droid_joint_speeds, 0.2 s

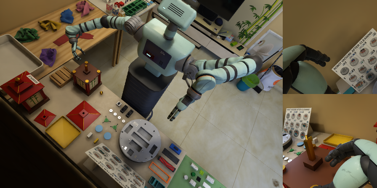R joints -15 59 9 62 160 -104 -13, 239 -508 248, -20 77 -61, 96 27 2, 48, tips 13 9 105, 20 69 105, 6 70 105. L joints 12 138 10 122 135 -61 57, 366 290 641, 1 0 -100, -100 -1 -1, 81, tips 13 10 103, 18 -89 104, 3 -90 105. Torso joints 439. Base. Camera 816 235 1320, -51 -15 -85, -59 77 22

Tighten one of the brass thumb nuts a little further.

[0.49, -0.21, -0.09, -0.72, 0.07, -0.71, 0.10, 0.40, 0.000, 0.000, 0.000, 0.000, 0.000, 0.000, 0.000, 0.000, 0.000, -0.01, 0.01, 0.02, -0.01, 0.02, 0.00, 0.00, 0.00, 0.000, 0.000, 0.000, 0.000, 0.000, 0.000, 0.000, 0.000, 0.000, -0.003, 0.000, 0.000, 0.00]
